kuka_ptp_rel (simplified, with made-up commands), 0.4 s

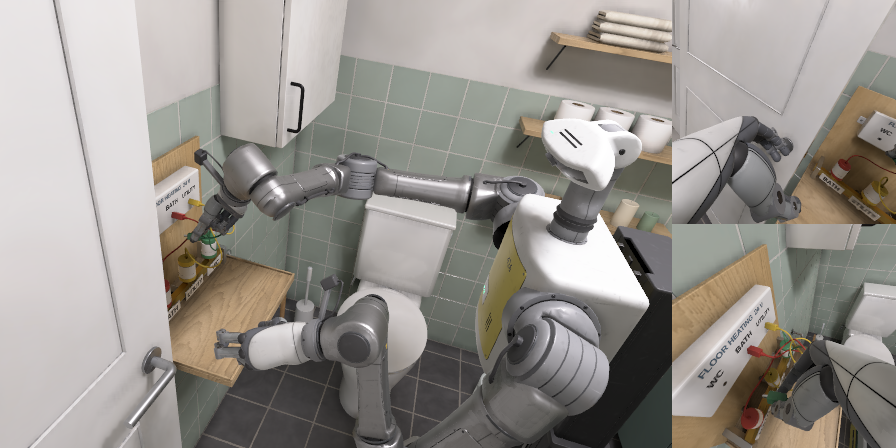R joints 85 19 -59 82 53 -109 168, 755 45 246, 47 39 -79, 11 -92 -38, 2, tips 16 36 134, 17 60 135, 7 49 68, -11 46 61. L joints 19 8 -10 144 -7 -101 83, 565 222 201, 62 -53 -57, -65 -76 0, 58, tips 13 -14 134, 26 -88 135, 7 -88 135, -11 -44 71. Torso joints 733. Base. Camera 340 728 790, 15 -84 -53, -96 -25 13

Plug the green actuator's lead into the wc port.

R: PTP_REL {A1 4.12, A2 -6.06, A3 -2.43, A4 -16.99, A5 -1.13, A6 6.19, A7 -0.43}
R: GRIP(0.0)
R: SET_thumb({thumb_x -1.0, thumb_y -0.1, thumb_z 0.0})
L: PTP_REL {A1 -0.32, A2 -0.07, A3 -0.16, A4 -0.06, A5 -0.17, A6 0.37, A7 -0.01}
SET_torso({t1 1.9})
